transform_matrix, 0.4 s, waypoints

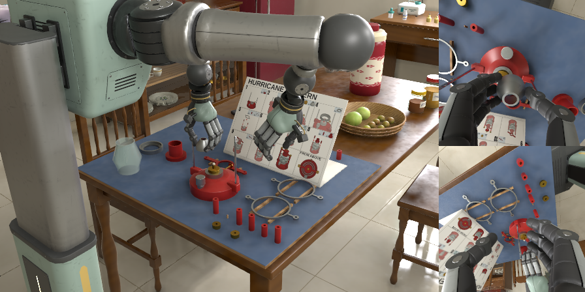R 426 -274 268, 13 35 -93, -94 35 0, 49, tips 0 -34 145, 23 32 147, 0 33 146, -23 33 147. L 452 26 179, -1 -2 -100, -17 99 -2, 43, tips 0 30 145, 23 -25 146, 0 -31 147, -23 -25 146. Base. Camera -565 -949 863, 67 60 -44, 66 -76 -3
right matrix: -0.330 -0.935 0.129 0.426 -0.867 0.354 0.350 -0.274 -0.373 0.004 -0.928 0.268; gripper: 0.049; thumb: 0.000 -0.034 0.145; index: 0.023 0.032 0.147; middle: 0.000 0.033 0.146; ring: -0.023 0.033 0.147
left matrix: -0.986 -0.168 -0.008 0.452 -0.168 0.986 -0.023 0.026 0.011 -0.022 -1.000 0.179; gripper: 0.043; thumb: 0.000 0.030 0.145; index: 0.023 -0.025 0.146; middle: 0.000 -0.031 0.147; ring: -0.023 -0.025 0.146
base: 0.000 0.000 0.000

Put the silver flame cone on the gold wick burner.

right matrix: -0.330 -0.935 0.128 0.426 -0.867 0.354 0.350 -0.273 -0.372 0.004 -0.928 0.268; thumb: 0.000 -0.035 0.144; index: 0.023 0.033 0.146; middle: 0.000 0.034 0.146
left matrix: -0.968 -0.253 0.001 0.471 -0.252 0.967 -0.028 0.003 0.006 -0.028 -1.000 0.127; gripper: 0.028; thumb: 0.000 0.022 0.143; index: 0.023 -0.023 0.146; middle: 0.000 -0.023 0.146; ring: -0.023 -0.024 0.146
